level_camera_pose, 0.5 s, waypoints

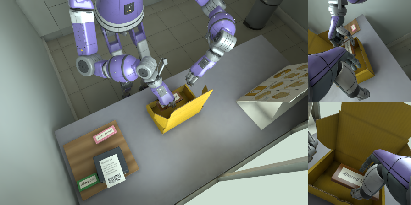R 92 826 389, 20 97 13, 52 1 -86, 30, tips 15 16 124, 15 78 125, 7 44 63, -10 43 56. L 221 806 512, 6 100 5, 79 -7 61, 62, tips 15 -8 124, 21 -85 125, 4 -86 125, -13 -86 122. Base. Camera 935, 2 91 42, 100 -3 0
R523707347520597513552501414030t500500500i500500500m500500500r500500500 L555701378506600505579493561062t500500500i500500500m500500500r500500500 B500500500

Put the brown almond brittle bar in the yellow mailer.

R529707348520597513552500415015t501513498i501486498r500500501 L555701378505600505579493561063t501500500r500501500
